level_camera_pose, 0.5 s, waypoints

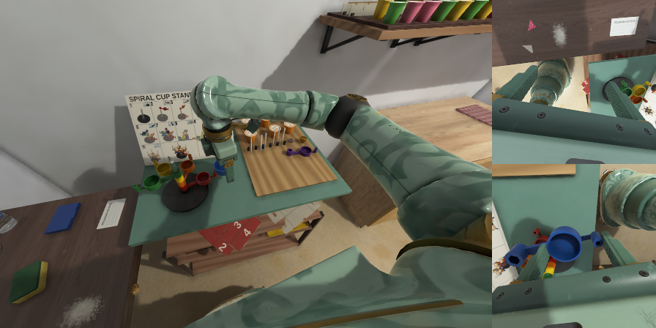R -64 370 317, 1 100 0, 43 -1 -90, 83. L -472 230 72, 0 100 0, 11 0 99, 110. Base. Camera 576, 0 75 67, 100 0 0
R484593329501600500543499410083 L382557268500600500511500599110 B500500500

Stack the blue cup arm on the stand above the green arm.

R440581317500600499499499400077
